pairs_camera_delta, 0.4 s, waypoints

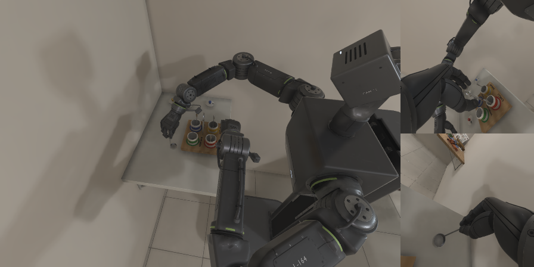R -132 11 830, -21 69 69, -50 54 -68, 0, tips 13 32 105, 18 41 105, 3 45 106, -11 38 102, -23 40 92. L 104 8 678, -11 30 95, -27 91 -32, 33, tips 13 -17 104, 18 -62 105, 3 -62 106, -10 -62 102, -23 -64 91. Camera 804, 1 -64 -77

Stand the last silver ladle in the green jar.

R: position x=+71 y=-49 z=+10 rotation rx=-0.1 ry=-20.8 rz=-25.1 thumb thumb_x=+0 thumb_y=+4 thumb_z=-1 index index_x=-1 index_y=-1 index_z=+0 middle middle_x=+0 middle_y=-3 middle_z=-1 ring ring_x=+0 ring_y=+0 ring_z=+0 | L: position x=+0 y=+0 z=+0 rotation rx=-0.1 ry=+0.0 rz=+0.0 grip=+1 thumb thumb_x=+0 thumb_y=+0 thumb_z=+0 index index_x=+0 index_y=+0 index_z=+0 middle middle_x=+0 middle_y=+0 middle_z=+0 ring ring_x=+0 ring_y=+1 ring_z=+0
